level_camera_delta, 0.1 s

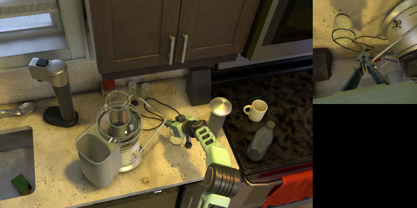R 117 1380 921, -42 70 58, -82 -1 -58, 0. Base. Camera 1553, 4 80 60, 100 -5 0

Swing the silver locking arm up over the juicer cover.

R482452481500493500501 B500500500
